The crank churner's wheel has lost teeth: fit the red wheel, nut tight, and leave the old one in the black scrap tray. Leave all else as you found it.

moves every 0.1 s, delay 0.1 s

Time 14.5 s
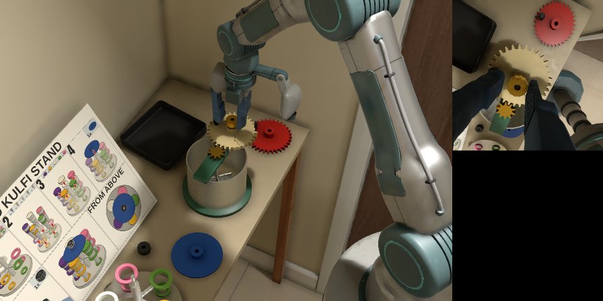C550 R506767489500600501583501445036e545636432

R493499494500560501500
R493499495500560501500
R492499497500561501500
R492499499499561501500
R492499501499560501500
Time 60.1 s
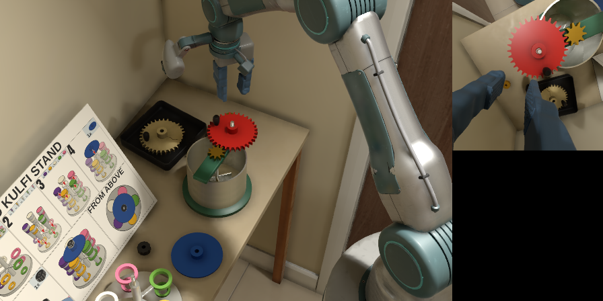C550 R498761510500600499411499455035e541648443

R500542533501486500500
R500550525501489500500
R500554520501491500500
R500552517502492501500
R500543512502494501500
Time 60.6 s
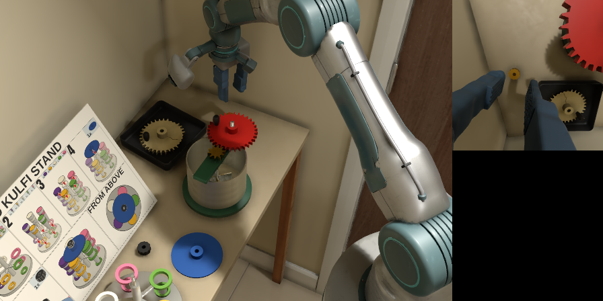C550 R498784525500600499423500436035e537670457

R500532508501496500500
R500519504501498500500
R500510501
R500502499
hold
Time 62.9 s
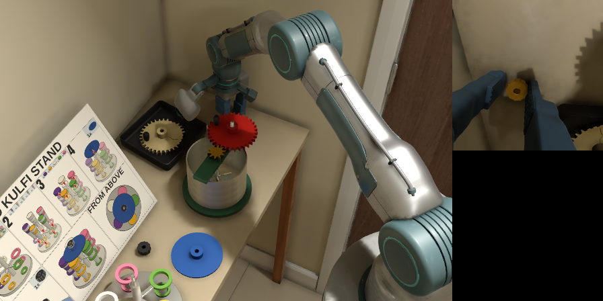C550 R499808529500600500426500433030e535685463

hold
hold
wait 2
R501496499
R501490499
R501481498500499500500
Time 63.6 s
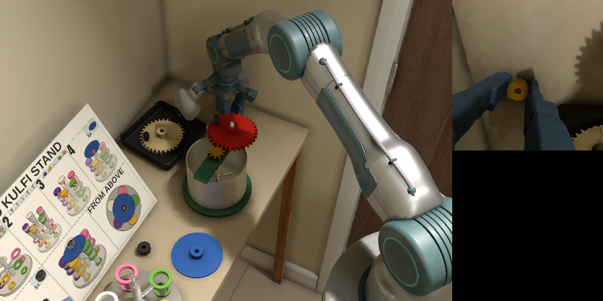C550 R499807529500600500426500433027e536684463

R501469495500494500500
R501457492500489500500
R502446487500480500500
R504441481500470499500
R505439476500459499500
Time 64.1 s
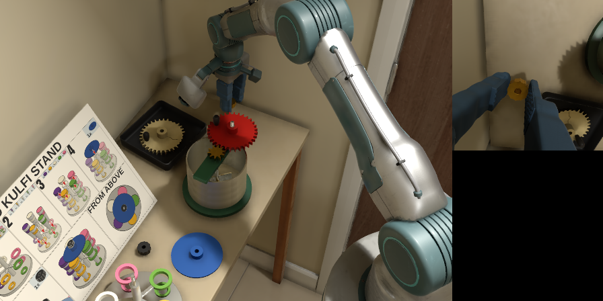C550 R500786525499600501448500415027e538666456

R506441471500450499500
R507449469499444499500
R508460469499442498500
R508473470499441498500
R507484471500440499500
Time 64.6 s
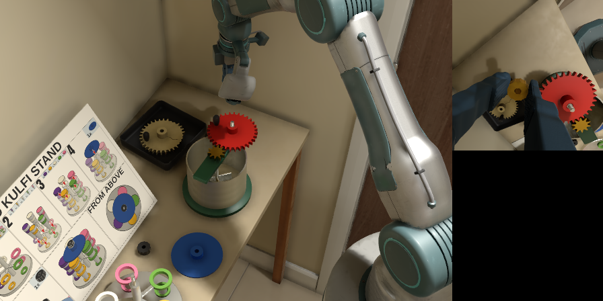C550 R504763510500600501541501409027e544645442

R506492472500439499500
R505495474500439499500
R504497475500440499500
R503499476500442499500
R502501478500449499500
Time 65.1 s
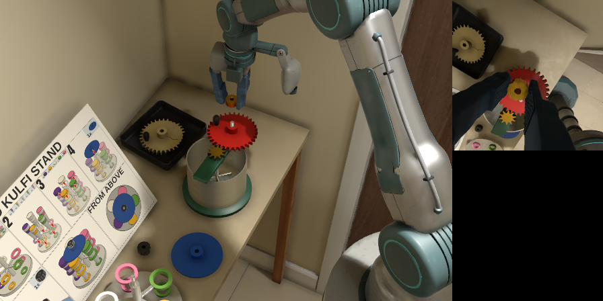C550 R506761498500600500600500492027e546637434

R500503482500459499500
R500504487500472500500
R500504493500484500500
R501503496500493500500
R500501498
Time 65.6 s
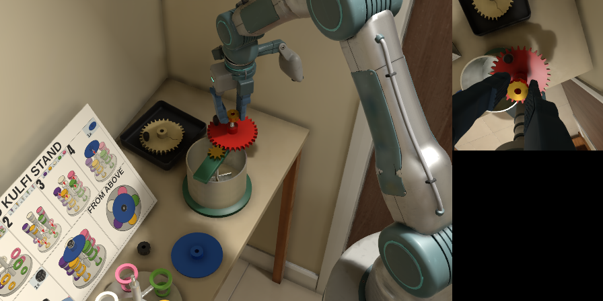C550 R506763492500600500593500537027e546636432

hold
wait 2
R500500499
R500501499500499500500
R500504499
R500507499500500500500
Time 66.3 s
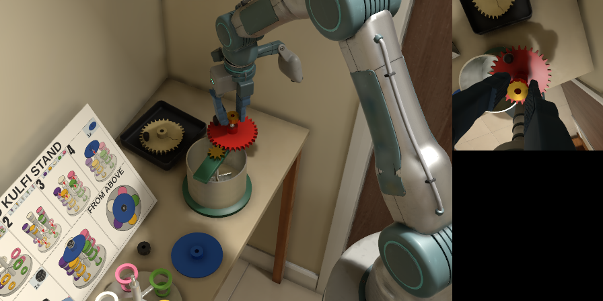C550 R506764492500600500593500538027e545637433

R500508499500503500500
R501508498500507500500
R501509497500522500500
R501508494500538500500
R501501491500550500500
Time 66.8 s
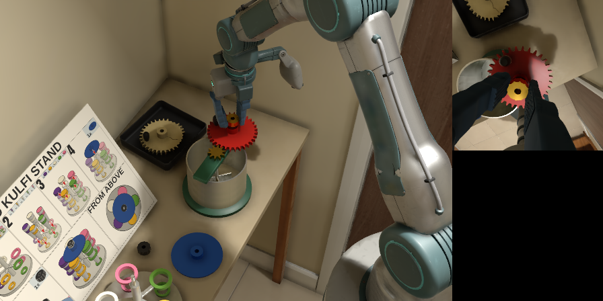C550 R506767492500600500598500518027e545638434

R499501491500555501500
R498501491499557501500
R497501491499558501500
R495501492499558501500
R494501493499558502500
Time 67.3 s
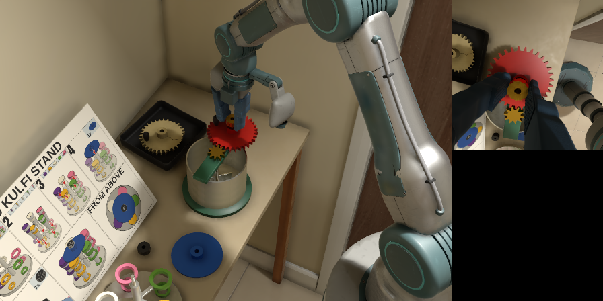C550 R506768489501600501569500428027e544637432

R493501495499558502500
R493501496500558502500
R493501498500557501500
R493501499500557501500
R493501501500558502500
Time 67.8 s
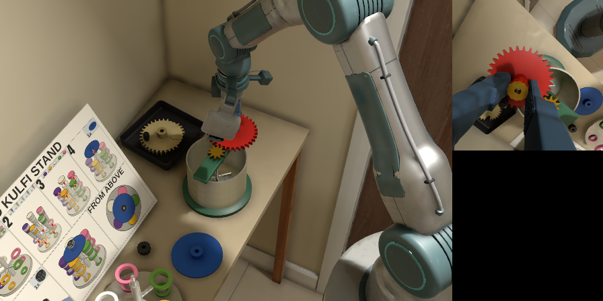C550 R502768488501600500475500403027e542638432

R493501502500558502500
R495501503501558501500
R496501504500558501500
R497501505500558501500
R499501505501558501500
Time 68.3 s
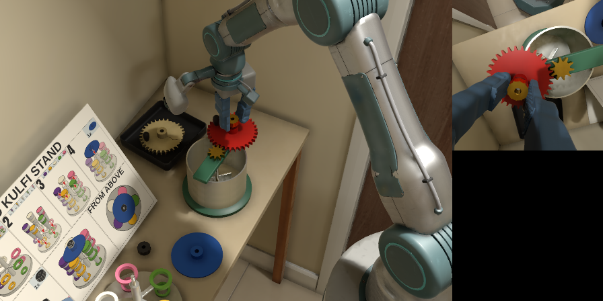C550 R500768490501600499404500471027e541639434

R500501506501558501500
R502501506501558501500
R503501505501558501500
R504501504501558501500
R506501503500558501500
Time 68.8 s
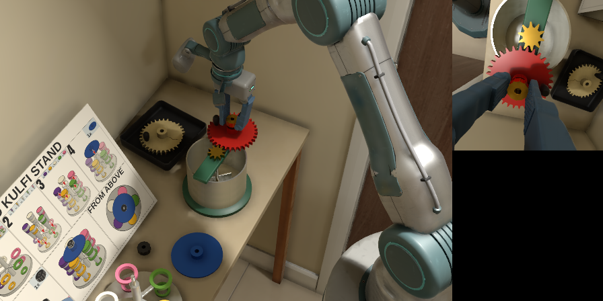C550 R500768493500600500426500567027e541640435

R507501502500559501500
R507501501500559500500
R508501499500558499500
R508501497500558500500
R507501496500556500500
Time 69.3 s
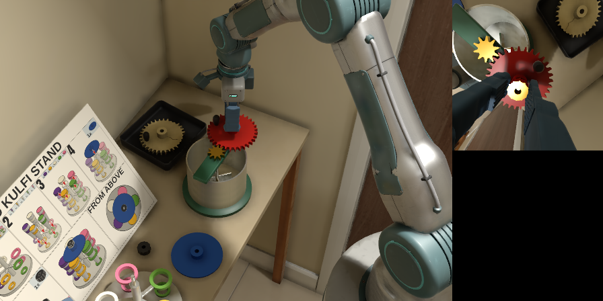C550 R503768495499600500519500598027e543640435

R506501496500547499500
R504501496499534499500
R503501496499519499500
hold
R501501498500502500500
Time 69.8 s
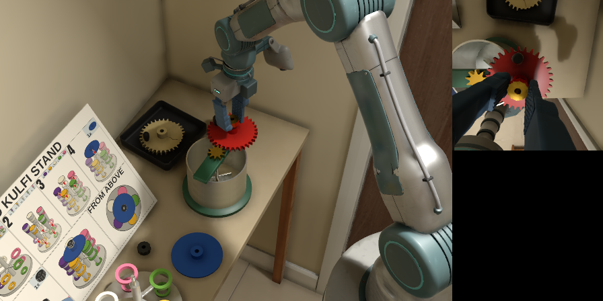C550 R505768494500600500572500569027e544639435

hold
hold
R501502498500500500510
R501502498500500500508
hold
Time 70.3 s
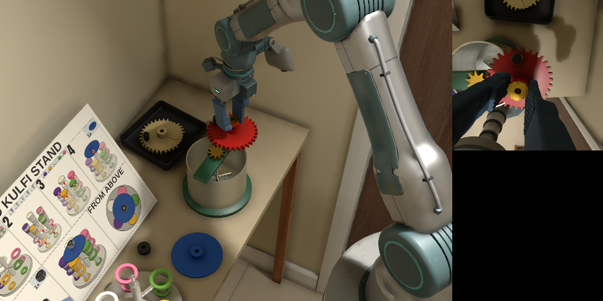C550 R505768494500600500573500569033e544639435

R500499498
R500498498500499500500
R501497499500493500500
R500497501500485500500
R498495502500469500500
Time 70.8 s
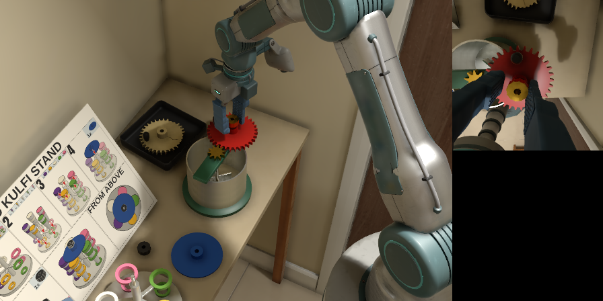C550 R506768494500600500568500573035e544639435

R496495503500453499500
R493495502501443499500
R492497500501440500500
R492498497500440500500
R492499496500440500500
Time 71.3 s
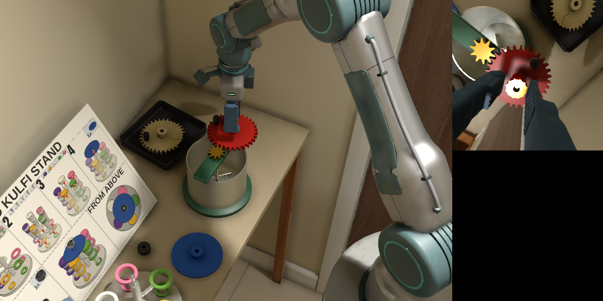C550 R503767495500600500486500599035e542640435

R493499495500440500500
R494499494500440500500
R495498492500440500500
R496498491500439500500
R499498490500439500500
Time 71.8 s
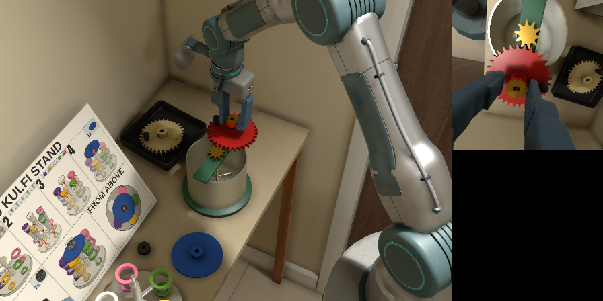C550 R499767493500600500406500535035e541640434

R501499490500440500500
R503499491500440500500
R504499491500440500500
R506499492500440500500
R506499493500440500500
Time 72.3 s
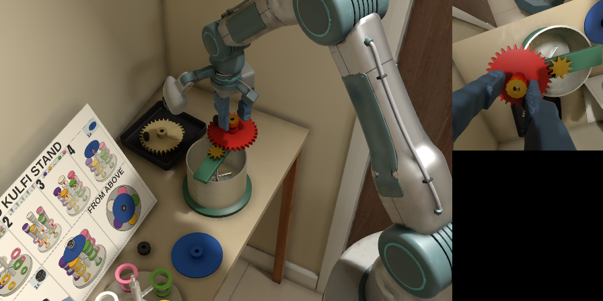C550 R500767488500600500425500434035e542638432

R508498495500440499500
R509498497500439499500
R509499499500439499500
R509500500500440499500
R508499502500440499500
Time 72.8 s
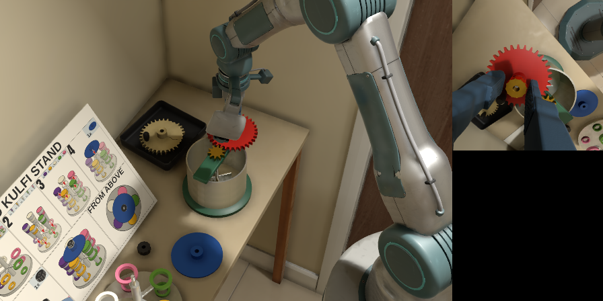C550 R504767487500600500523500403035e544636431

R507498503500440499500
R506498505500440499500
R505499506501439500500
R503501507501439500500
R501502507501442499500
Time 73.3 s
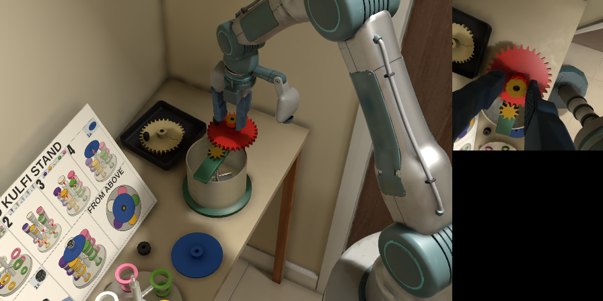C550 R507767490499600500597501474035e545637433

R499502505501452499500
R498501504500465500500
R499500501500481500500
R500499500501493500500
R500498498501499500500
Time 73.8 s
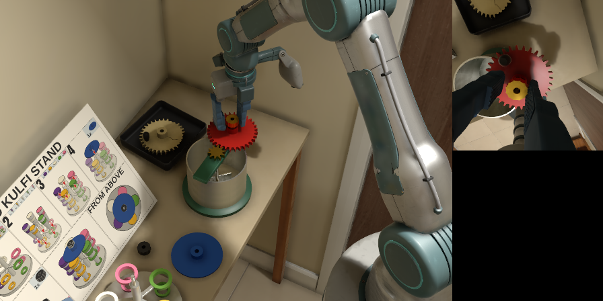C550 R507768493500600500593500538035e544638435

hold
R500499499500501500465
hold
R501499499500500500500
hold
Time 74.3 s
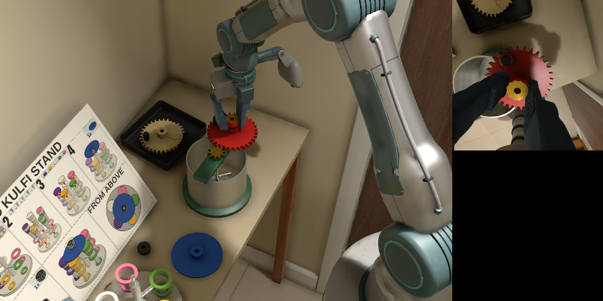C550 R506768493500600500593500538028e544638434

R502499499500501500500
R501499497500510500500
R501498496500521501500
R501499494500537501500
R501499492500550501500
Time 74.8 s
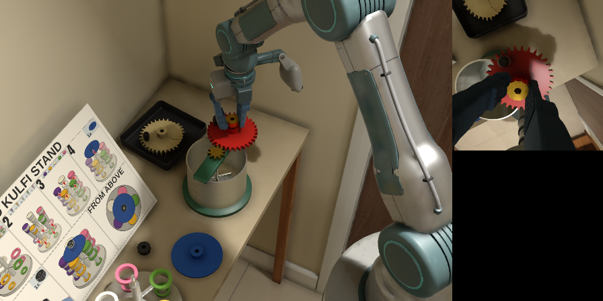C550 R506768492500600500598500518027e544638434

R499499492499558501500
R498498492499559501500
R497498492499560501500
R496498493500560501500
R495499495500559502500
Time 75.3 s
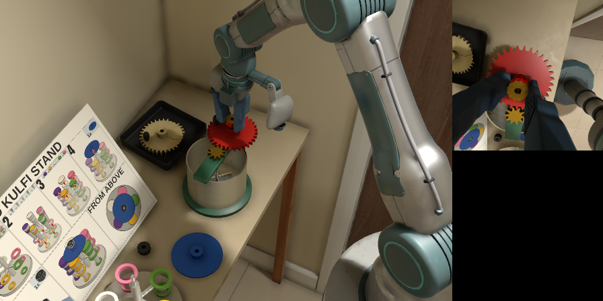C550 R505768489501600500566500425027e543637432

R494499496500559502500
R494498497500560502500
R494498499500560501500
R494498500500559501500
R494498501500559501500
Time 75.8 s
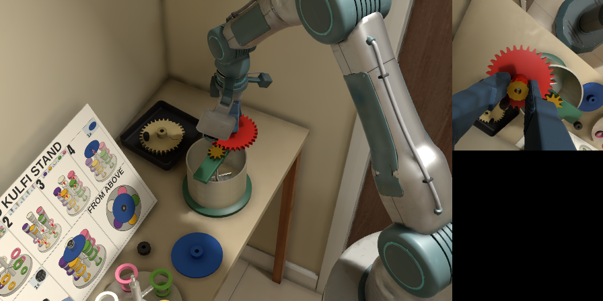C550 R502768488501600500467500406027e542638432

R495499503501560501500
R496499504501560501500
R498499504501560501500
R499499505501560501500
R501499505501560501500
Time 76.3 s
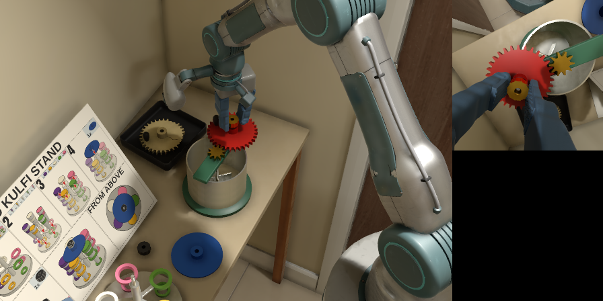C550 R500768491501600500401500483027e541640434

R502499505500560501500
R503499504500560501500
R505499504501559501500
R506499503501559500500
R507499502501560500500
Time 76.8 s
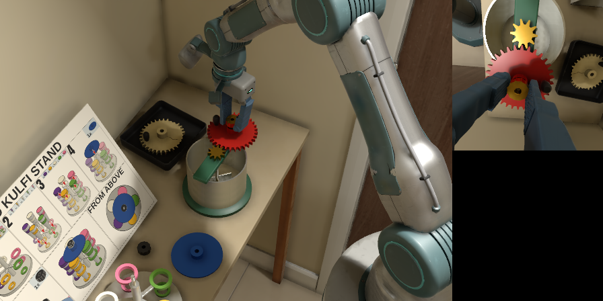C550 R501768494500600499437500578027e542641436

R507499500501560500500
R507499499501560500500
R507499497501559500500
R507499496500557500500
R506499496500548500500
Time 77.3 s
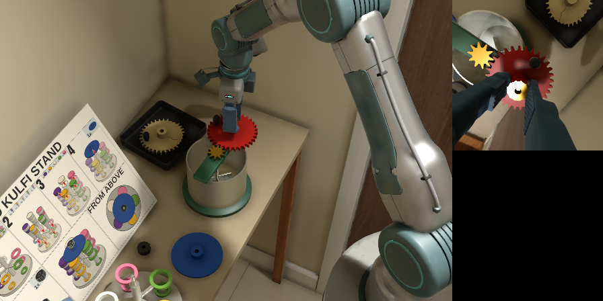C550 R504768494500600500537500593027e544640436

R504499496500535500500
R502499497500519500500
hold
hold
R501499498500500500500
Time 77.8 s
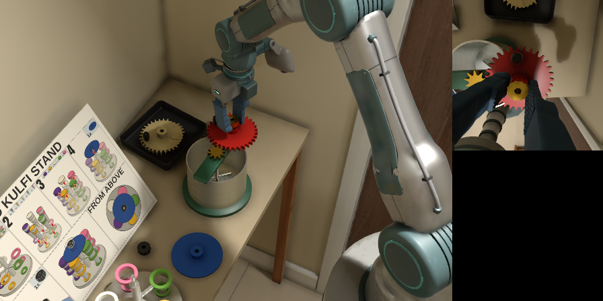C550 R505769494500600500573500569027e544639435

R501499498500500500510
R501499498500500500508
hold
hold
R499498499500499500500
R499498501500493500500
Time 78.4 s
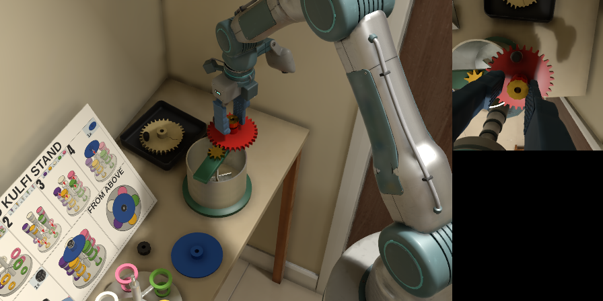C550 R506769493500600500572500569035e544639435

R499497502500485500500
R498496503500469500500
R496495502501453500500
R493495502501443500500
R492496500501440500500
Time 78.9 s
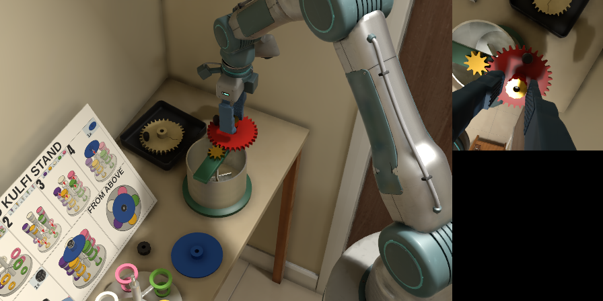C550 R504767495500600500518500598035e543640436

R492498498500440499500
R492499496500440499500
R492499495500440500500
R494499493500440501500
R496499492500440500500
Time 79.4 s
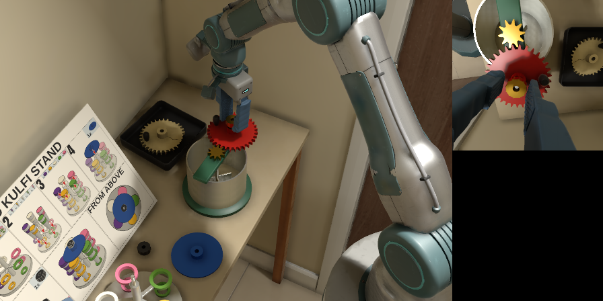C550 R500767494500600500422500563035e541640435

R497498491501439500500
R498498490500439500500
R500499490500440500500
R502499491500440500500
R504499491500440500500
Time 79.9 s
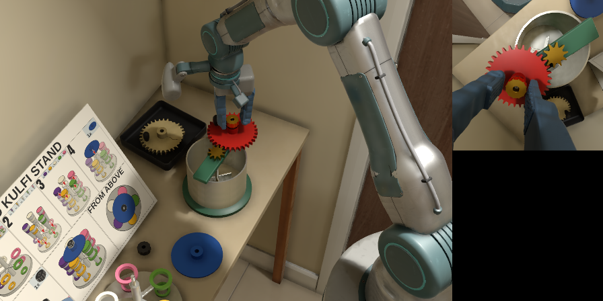C550 R499767490500600501408500461035e541639433

R506499492500440499500
R507499493500440499500
R508498495500439499500
R509498497500439500500
R509498499500440500500
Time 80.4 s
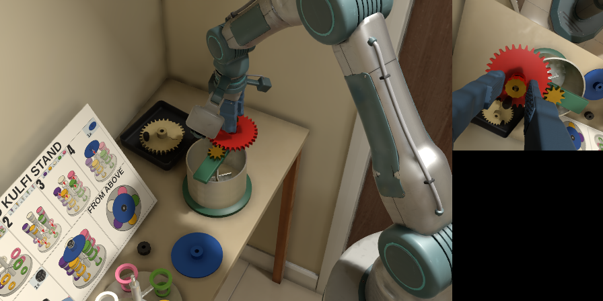C550 R502767487500600501491501400035e543637431

R509499500500440499500
R508499502500440499500
R508499503500440499500
R507499505500440499500
R505499506501439499500
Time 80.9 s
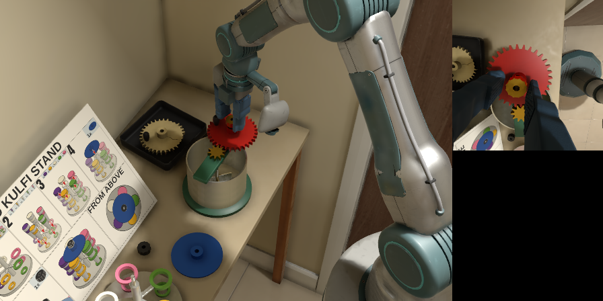C550 R506767489500600500583500444035e545636432

R502500507501439499500
R501501507501442500500
R499502506500452500500
R499501504501465500500
R499501501501481500500
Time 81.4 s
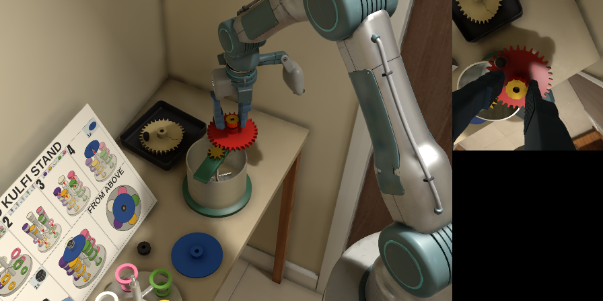C550 R507768493500600500595500532035e545638435

R500499499501493500500
hold
hold
R500499498500500500465
hold
hold
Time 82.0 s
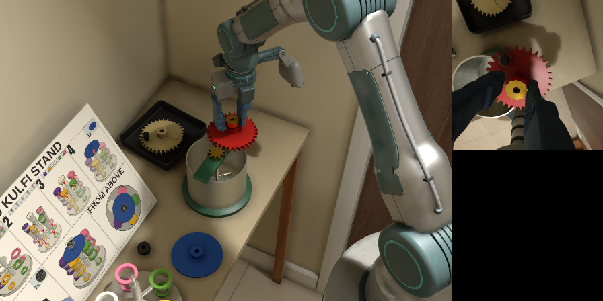C550 R507768493500600500592500538035e545638435

hold
hold
hold
R502499499500502500500
R501499498500510500500
